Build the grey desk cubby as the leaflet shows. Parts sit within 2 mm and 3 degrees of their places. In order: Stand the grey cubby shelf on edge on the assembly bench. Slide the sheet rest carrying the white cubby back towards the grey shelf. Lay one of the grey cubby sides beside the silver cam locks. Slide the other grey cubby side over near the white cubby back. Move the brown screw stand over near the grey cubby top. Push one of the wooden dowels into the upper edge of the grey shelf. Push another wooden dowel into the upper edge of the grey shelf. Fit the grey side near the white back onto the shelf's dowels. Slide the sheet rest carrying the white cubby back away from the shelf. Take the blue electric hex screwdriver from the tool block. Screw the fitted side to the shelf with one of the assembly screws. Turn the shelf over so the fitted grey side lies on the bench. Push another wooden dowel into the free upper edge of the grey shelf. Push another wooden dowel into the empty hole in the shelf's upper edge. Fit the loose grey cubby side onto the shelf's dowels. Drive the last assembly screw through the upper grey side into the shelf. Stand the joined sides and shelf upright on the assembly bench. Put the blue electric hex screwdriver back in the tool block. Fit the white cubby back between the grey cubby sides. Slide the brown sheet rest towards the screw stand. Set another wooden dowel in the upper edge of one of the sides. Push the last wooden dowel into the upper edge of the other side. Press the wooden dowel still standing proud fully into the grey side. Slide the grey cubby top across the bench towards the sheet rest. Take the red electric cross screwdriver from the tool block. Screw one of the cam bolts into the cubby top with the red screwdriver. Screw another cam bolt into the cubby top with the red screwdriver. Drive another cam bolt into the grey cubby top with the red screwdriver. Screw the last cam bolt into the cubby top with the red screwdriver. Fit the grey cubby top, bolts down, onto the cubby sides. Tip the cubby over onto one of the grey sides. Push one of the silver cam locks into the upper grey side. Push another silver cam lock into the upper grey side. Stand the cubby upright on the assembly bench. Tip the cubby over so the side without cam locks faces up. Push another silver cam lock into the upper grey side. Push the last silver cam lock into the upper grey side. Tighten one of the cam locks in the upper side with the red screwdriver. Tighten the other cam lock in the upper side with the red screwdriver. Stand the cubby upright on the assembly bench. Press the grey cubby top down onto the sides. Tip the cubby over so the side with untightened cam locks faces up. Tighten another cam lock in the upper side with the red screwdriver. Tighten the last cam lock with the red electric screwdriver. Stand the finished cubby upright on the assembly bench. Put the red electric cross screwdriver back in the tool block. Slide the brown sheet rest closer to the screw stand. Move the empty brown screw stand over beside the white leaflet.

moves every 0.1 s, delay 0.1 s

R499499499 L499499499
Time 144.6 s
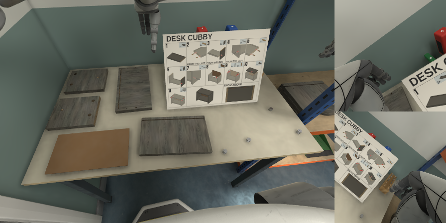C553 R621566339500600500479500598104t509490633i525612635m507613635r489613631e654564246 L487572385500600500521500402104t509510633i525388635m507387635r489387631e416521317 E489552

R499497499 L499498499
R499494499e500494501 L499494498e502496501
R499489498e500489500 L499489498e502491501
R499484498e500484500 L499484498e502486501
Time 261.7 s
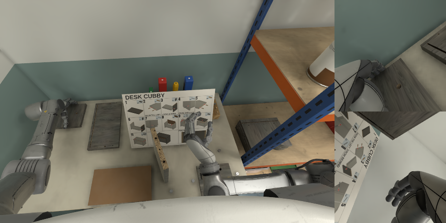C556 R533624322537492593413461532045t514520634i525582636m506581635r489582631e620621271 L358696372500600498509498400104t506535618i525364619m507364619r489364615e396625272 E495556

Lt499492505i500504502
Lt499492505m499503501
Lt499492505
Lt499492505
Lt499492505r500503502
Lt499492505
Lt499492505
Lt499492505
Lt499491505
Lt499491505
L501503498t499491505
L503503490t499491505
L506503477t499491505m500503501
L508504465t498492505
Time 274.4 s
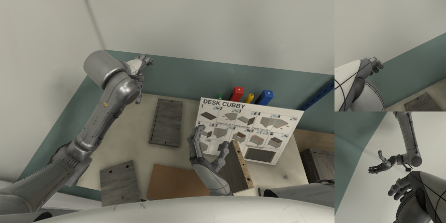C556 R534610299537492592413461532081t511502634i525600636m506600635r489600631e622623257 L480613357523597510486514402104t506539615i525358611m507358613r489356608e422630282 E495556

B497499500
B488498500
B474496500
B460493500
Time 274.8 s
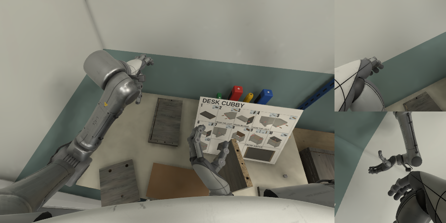C556 R534611298537493593413462532081t511502634i525600636m506600635r489600631e621623256 L480613356523597510486513402104t506539615i525358611m507358613r489356608e421630282 E495556

B449491500
B441490500
B437489500
B439489500
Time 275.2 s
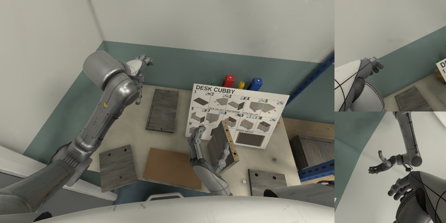C556 R534610298537492592413461532081t511502634i525600636m506600635r489600631e620623260 L480612356523597511486514402104t506539615i525358611m507358613r489356608e420630286 E495556

B445490500
B454492500
B465494500
B479497500
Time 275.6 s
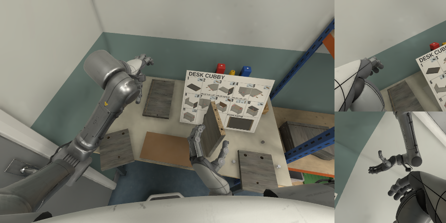C556 R534610300537492592413461531081t511502634i525600636m506600635r489600631e620623261 L480613358523597511486514402104t506539615i525358611m507358613r489356608e420630286 E495556

hold
hold
hold
hold
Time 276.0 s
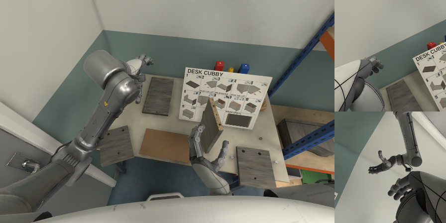C556 R534611299537492593413461532081t511502634i525600636m506600635r489600631e621623257 L480613357523597510486514402104t506539615i525358611m507358613r489356608e421630283 E495556

hold
hold
hold
hold
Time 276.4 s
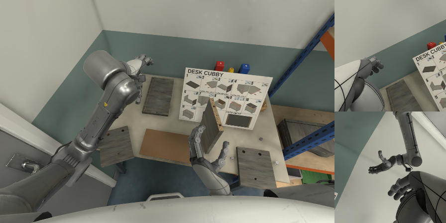C556 R534610299537492593413461532081t511502634i525600636m506600635r489600631e621623257 L480613357523597511486514402104t506539615i525358611m507358613r489356608e421630283 E495556

hold
hold
hold
R498498498501499499500
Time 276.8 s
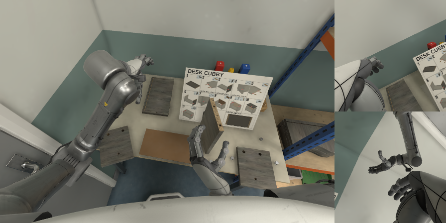C556 R534611299537492593413461532081t511502634i525600636m506600635r489600631e621623257 L480613357523597510486514402104t506539615i525358611m507358613r489356608e421630282 E495556

R493497501502497496500
R486494506504494492500
R479491509508490488500
R472489510511486483500
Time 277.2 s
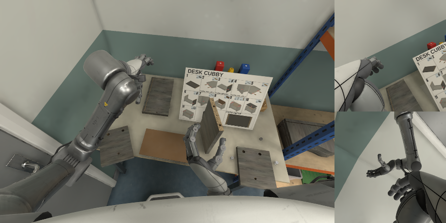C556 R530609301531486594409467525081t511502634i525600636m506600635r489600631e621623260 L480613357523597510486514402104t506539615i525358611m507358613r489356608e421630283 E495556

R465487510514483479500
R460486509518481475500
R456486506522479471500
R454488502527477467500
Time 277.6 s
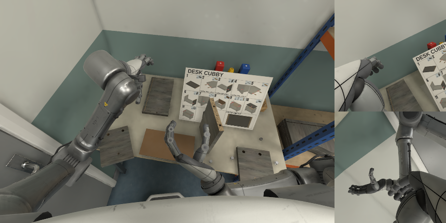C556 R514603304500460592400495498081t511502634i525600636m506600635r489600631e622617273 L480613357523597510486514402104t506539615i525358611m507358613r489356608e421630282 E495556

R454491498531476465500
R457497495535475463500
R462502493538474462500
R470507493541474462500
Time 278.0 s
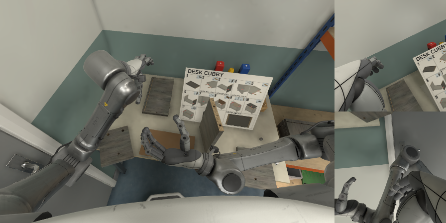C556 R494599302448437558416548477081t511502634i525600636m506600635r489600631e622604294 L480613357523597510486514402104t506539615i525358611m507358613r489356608e421630282 E495556

R480512494542474463500
R490516497543473463500e495433542
R500518501542473464500e493431537
R509517507541473465500e493431530
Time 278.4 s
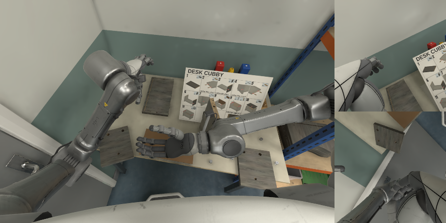C556 R486606298409459497459591497081t511502634i525600636m506600635r489600631e621581312 L480613357523597510486514402104t506539615i525358611m507358613r489356608e421630282 E495556

R517515512538474467500e492436522
R524510516535475469500e493437516
R529505518531477471500e492441510
R531500520527479472500e494447506
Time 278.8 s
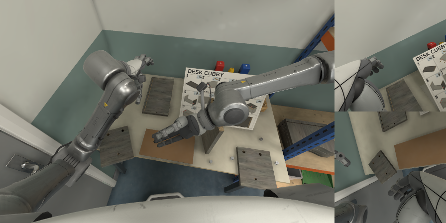C556 R494614302411513456495592538081t511502634i525600636m506600635r489600631e619555320 L480613356523597510486514402104t506539615i525358611m507358613r489356608e421630282 E495556

R531496520523481475500e494455502
R530493519518484478500e496462499
R527491516515487481500e496468498
R522491512511490484500e497476498
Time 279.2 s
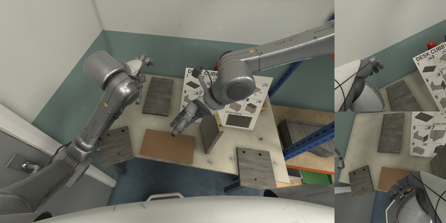C556 R508614310435554447510575565081t511502634i525600636m506600635r489600631e617535321 L480613356523597510486514402104t506539615i525358611m507358613r489356608e421630282 E495556

R516492508508492489500
R510495505504495493500
hold
R501499500501499499500
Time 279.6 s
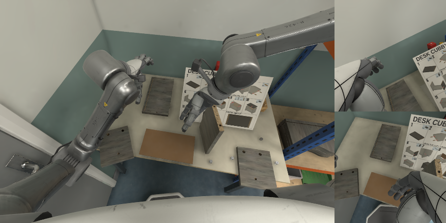C556 R515612314448567447513567573081t511502634i525600636m506600635r489600631e617527320 L480613357523597510486514402104t506539615i525358611m507358613r489356608e421630282 E495556

R499499498
hold
hold
B504501500
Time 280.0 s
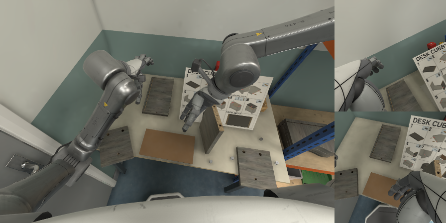C556 R515612314449568447513567573081t511502634i525600636m506600635r489600631e617527320 L480613356523597510486514402104t506539615i525358611m507358613r489356608e421630282 E495556

B512502500
B523503500
B533505500
B541506500
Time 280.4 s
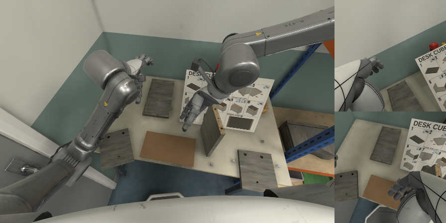C556 R515612315449568448513566574081t511502634i525600636m506600635r489600631e617527320 L480612358523597511486514402104t506539615i525358611m507358613r489356608e421630282 E495556

B546507500
B550507501
B551508501
B550508500
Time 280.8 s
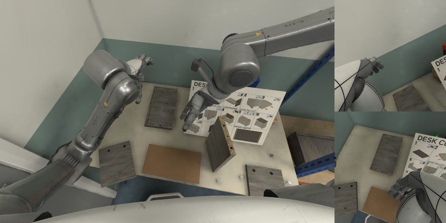C556 R515612314449568447513567573081t511502634i525600636m506600635r489600631e618527317 L480613357523597510486514402104t506539615i525358611m507358613r489356608e422630279 E495556

B546507500
B540506500
B532504500
B523503500
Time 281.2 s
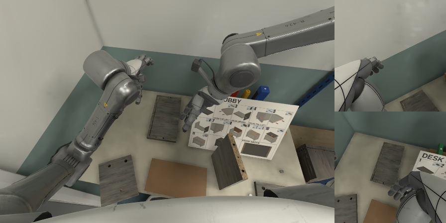C556 R515612313449568447513567573081t511502634i525600636m506600635r489600631e618527317 L480613356523597510486514402104t506539615i525358611m507358613r489356608e422630279 E495556

B512502500
hold
hold
hold
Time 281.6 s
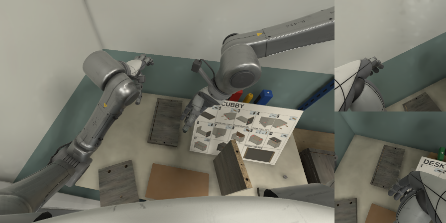C556 R515612313449568447513567573081t511502634i525600636m506600635r489600631e617527319 L480613356523597510486514402104t506539615i525358611m507358613r489356608e422630281 E495556

hold
hold
hold
hold
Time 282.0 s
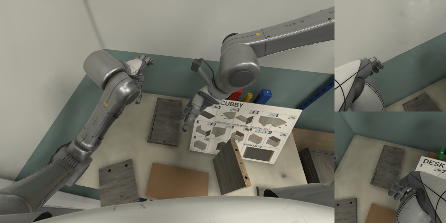C556 R515612314449568447513567573081t511502634i525600636m506600635r489600631e617527320 L480613357523597510486514402104t506539615i525358611m507358613r489356608e421630282 E495556

hold
hold
hold
R512495507501503496500
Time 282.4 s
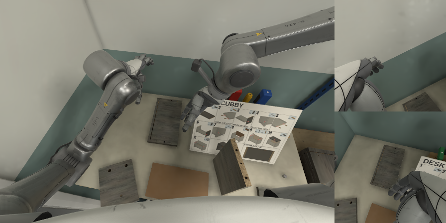C556 R515612314449568447513567573081t511502634i525600636m506600635r489600631e617527320 L480613356523597511486514402104t506539615i525358611m507358613r489356608e421630282 E495556

R525490515502505493500
R537486520504507490500
R543487522504509488500
R545490522503510488500e516485477
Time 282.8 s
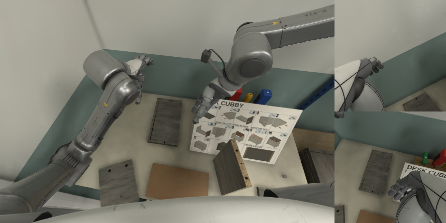C556 R526608321452575454525562574081t511502634i525600636m506600635r489600631e622523314 L480613356523597510486514402104t506539615i525358611m507358613r489356608e421630282 E495556

R544494522502510489500e514488479
R543498521502511489500
R543502521501511489500
R542505519501511490500
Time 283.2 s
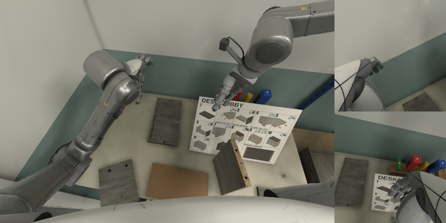C556 R545607331458583463545554571081t511502634i525600636m506600635r489600631e629518304 L480613357523597510486514402104t506539615i525358611m507358613r489356608e421630282 E495556

R542506518501512491500
R543507518501512491500
R543507518501512490500
R543507518500512490500e503499495
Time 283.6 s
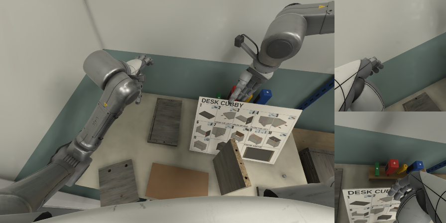C556 R563610339463588470563547562081t511502634i525600636m506600635r489600631e634518298 L480613357523597510486514402104t506539615i525358611m507358613r489356608e421630282 E495556

R542507518501512491500e501499497
R542506519501512491500
R542507518501512491500
R542507518501512491500
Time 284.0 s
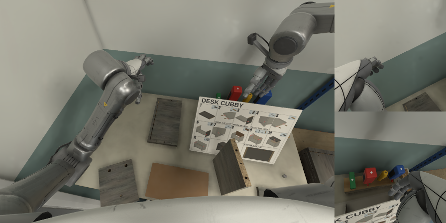C556 R581613348469592477578539550081t511502634i525600636m506600635r489600631e636518295 L480613357523597510486514402104t506539615i525358611m507358613r489356608e421630282 E495556

R542508517501512491500
R540509514501511492500
R537511510501511494500
R533511506501510495500
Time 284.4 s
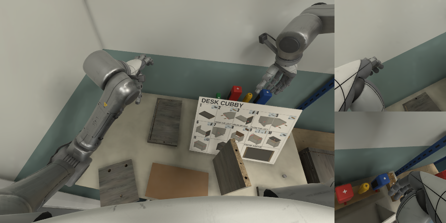C556 R598617355476595482588529536081t511502634i525600636m506600635r489600631e637520295 L480613357523597510486514402104t506539615i525358611m507358613r489356608e421630282 E495556

R531512503501509496500e500504502
R530513502502509497500
R529515500502509498500
R530516499502509499500
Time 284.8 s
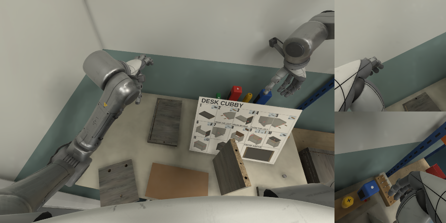C556 R612623357478597486594525524081t511502634i525600636m506600635r489600631e638522294 L480613356523597510486514402104t506539615i525358611m507358613r489356608e421630282 E495556

R530515499502509499500
R530515499502509499500
R529515499502509499500
R529516499502509499500
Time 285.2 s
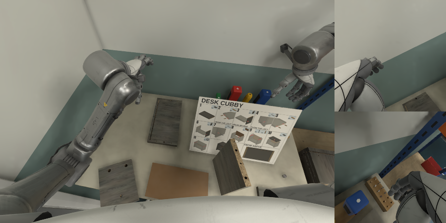C556 R625630358477597491596524513081t511502634i525600636m506600635r489600631e639525292 L480613357523597510486514402104t506539615i525358611m507358613r489356608e421630282 E495556

R529516499502509498500
R529515499502508498500
R529515499502508499500
R530515498502509499500e499509505
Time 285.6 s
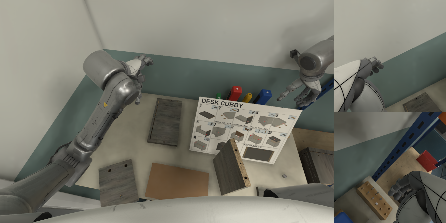C556 R637637358478597496597522501081t511502634i525600636m506600635r489600631e640529292 L480613357523597510486514402104t506539615i525358611m507358613r489356608e421630282 E495556

R529515499502509499500e498509507
R529514500502509499500
R528514499502509499500
R524512498502507499500
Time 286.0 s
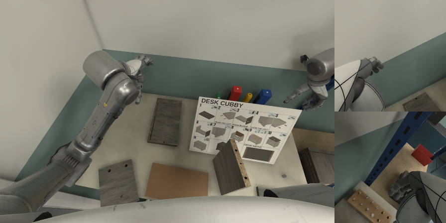C556 R650644359478598501597522489081t511502634i525600636m506600635r489600631e640533293 L480613357523597510486514402104t506539615i525358611m507358613r489356608e421630282 E495556

R518509498501505498500
R510504499501503499500
hold
hold
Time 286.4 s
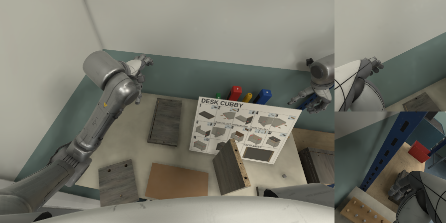C556 R656648359479598504596521483081t511502634i525600636m506600635r489600631e640537294 L479613356523597510486514402104t506539615i525358611m507358613r489356608e421630282 E495556

hold
hold
hold
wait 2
R498512498t500503501r500499500 L499508486500496500500
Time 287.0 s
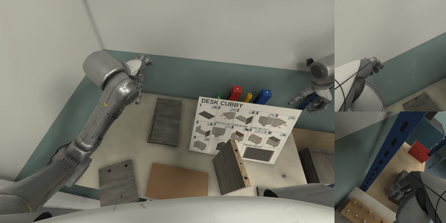C556 R656648359479598504596521483081t511502634i525600636m506600635r489600631e640537294 L480613357523597510486514402104t506539615i525358611m507358613r489356608e421630282 E495556

R498526498t500501500i500499500m500499500 L499517473500491500500
R498536498 L500524464500488500500
R499537498500501499500 L500525461500487500500
R499538498 L500526460500487500500
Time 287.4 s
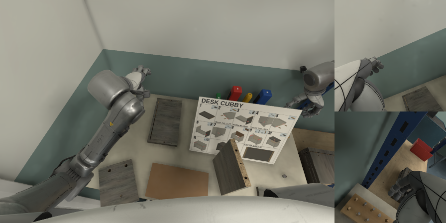C556 R656659359479598504596521483079t511503634i525599636m506599635r489599631e639542297 L480620346521597514499514401104t506539615i525358611m507357613r489356608e423635272 E495556

R498537499 L499527460500487500500
R498533499 L499527461499487500500e507515457
R498529499 L500527460499487500500e507512457
R498523499 L500527461499487500500e507510455
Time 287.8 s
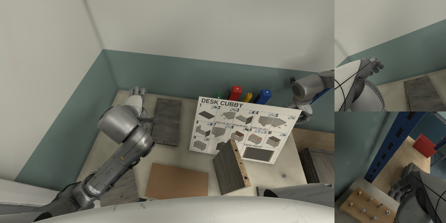C556 R656674359480598503596521482079t511503634i525599636m506599635r489599631e636554302 L480631331519597518518514403104t506539615i525358611m507357613r489356608e426643253 E495556

R499518499 L500527461499487500500e508507453
R499515499 L500527460499486500500e507505452
R499514499 L500527460499487500500e506502453
R499513498 L500527461500487500500e506500454
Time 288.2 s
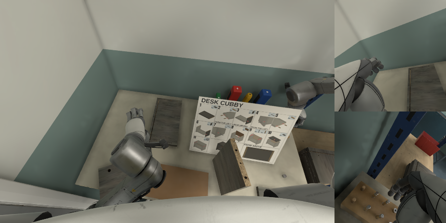C556 R656682359480598504596521482079t511503634i525599636m506599635r489599631e633561305 L480642315515597521536514408104t506539615i525358611m507357613r489356608e428646233 E495556

R499513499 L500527461500487501500e506498455
R499513499 L500527461499487500500e506495456
R500512499 L500526462499487500500e505493458
R499507499 L500525464499488500500e505492463
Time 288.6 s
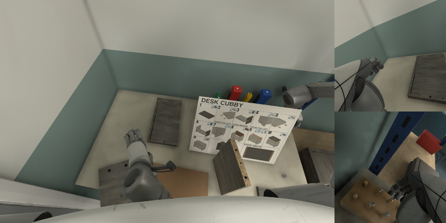C556 R656688359480598504596521482079t511503634i525599636m506599635r489599631e631567306 L480653299511597523553514416104t506539615i525358611m507357613r489356608e430645214 E495556

L499522467499489500500e504492468
R499499499 L499518473500491500500e504494475
L499513480500494500500
L499507489500497500500
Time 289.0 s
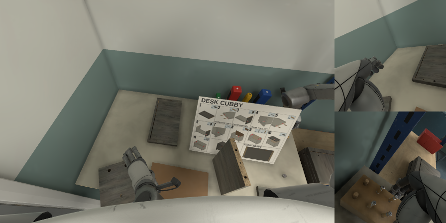C556 R656690359480598504596521482079t511503634i525599636m506599635r489599631e630569306 L480661287507597525565514425104t506539615i525358611m507357613r489356608e431642200 E495556

hold
hold
hold
hold
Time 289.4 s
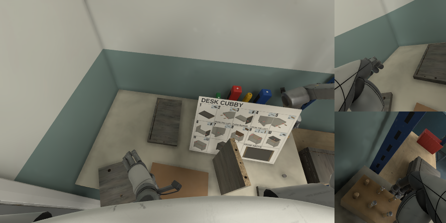C556 R656690359480598504596521482079t511503634i525599636m506599635r489599631e630569306 L480663286507597525566514426104t506539615i525358611m507357613r489356608e431641197 E495556

Rt500503500i500499500m500498500r500498500
Rt501506501i500496500m500495500r500495500
Rr500495500
Rt501505500i500496500m500495500r500495500
Ri500496500m500495500r500495500
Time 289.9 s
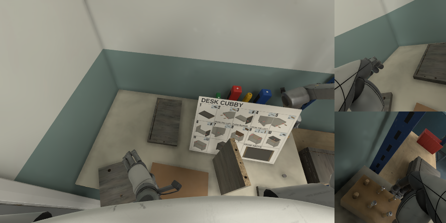C556 R656690359480598504596521482070t512508634i525595636m506594635r489595631e630569306 L480663286507597525566514426104t506539615i525358611m507357613r489356608e431641197 E495556

Rt500502500i500496500m500495500r500495500
Rt501504500i500496500m500495500r500495500
Ri500496500m500495500r500495500
Rt501504500i500496500m500499500r500495500
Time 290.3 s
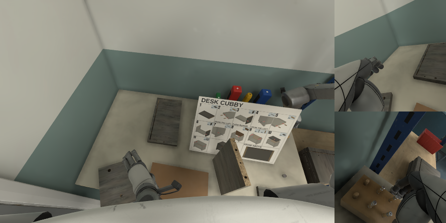C556 R656690359480598504596520482061t512512634i525590636m506589636r489589631e630569306 L480663286507597525566514426104t506539615i525358611m507357613r489356608e431641197 E495556

Rt500499500i500495500r500499500
Ri500495500r500501500
Rt500508499i500497499m500497499r500499500
Rt502527496i499488498m500492498r500497500
Rt504543489i498479496m500487497r500494499
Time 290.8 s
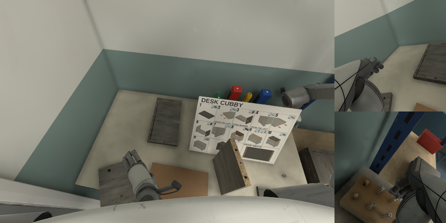C556 R656690359480598504596520482059t512512634i525587636m506588635r489587631e630569306 L480663286507597525566514426104t506539615i525358611m507357613r489356608e431641197 E495556

Rt504546487i498476495m500486497r500493499
Rt505546486i498473495m500484497
Rt504545486
Rt504545486r500493499
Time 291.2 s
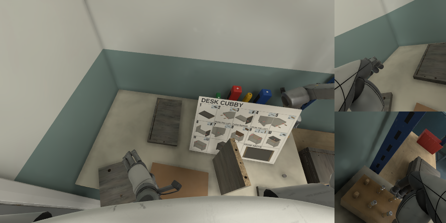C556 R656690359480598504596520482055t513515634i525586635m506587635r489587631e630569306 L480663286507597525566514426104t506539615i525358611m507357613r489356608e431641197 E495556

Rt504545486
R499497499t504545485
R499488499t504546485
R499478499t504545486
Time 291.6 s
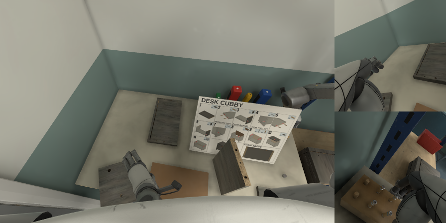C556 R656689359480598504596520482055t513516634i525587636m506587635r489587631e630569306 L480663286507597525566514426104t506539615i525358611m507357613r489356608e431641197 E495556

R499471499t504545486
R499469499t504545486e507478498
R499471499t504545486e505478498
R499476499t504545486
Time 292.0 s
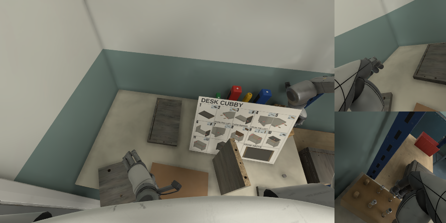C556 R656679359480598504596520482055t513516634i525587636m506587636r489587631e633560305 L480663286507597525566514426104t506539615i525358611m507357613r489356608e431641197 E495556

R499486499t504545486
Rt504545486
Rt504545486
Rt504545486
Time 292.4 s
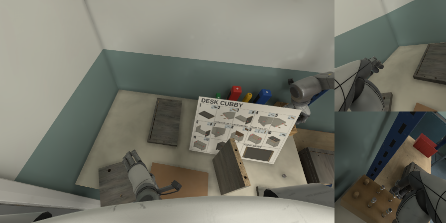C556 R656675359480598504596520482055t513516634i525587636m506587636r489587631e634556304 L480663286507597524566514426104t506539615i525358611m507357613r489356608e431641197 E495556

R498495499t504545486
R498484499t503545486
R498471499500499500500t503545486
R498463499500498500500t503545486
